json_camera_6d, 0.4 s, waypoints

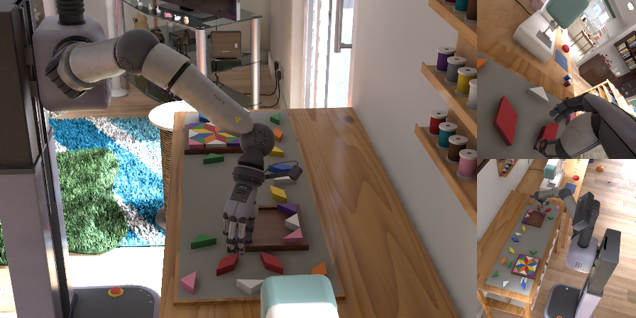R 10 162 1431, 0 90 44, -41 41 -82, 37, tips 13 14 105, 20 64 105, 5 64 105, -8 34 55. Base. Camera 839, -1 -90 -44
{"arm": {"position": [0.010, 0.162, 1.431], "rotation": [0.913, 0.176, -0.367, -0.407, 0.405, -0.819], "gripper": 0.037, "thumb": [0.013, 0.014, 0.105], "index": [0.020, 0.064, 0.105], "middle": [0.005, 0.064, 0.105], "ring": [-0.008, 0.034, 0.055]}, "base": [0.000, 0.000, 0.000]}

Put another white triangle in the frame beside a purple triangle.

{"arm": {"position": [0.023, 0.209, 1.361], "rotation": [0.999, 0.008, -0.034, -0.034, 0.441, -0.897], "gripper": 0.037, "thumb": [0.013, 0.015, 0.105], "index": [0.020, 0.064, 0.105], "middle": [0.005, 0.064, 0.105], "ring": [-0.008, 0.034, 0.055]}, "base": [0.000, 0.000, 0.000]}
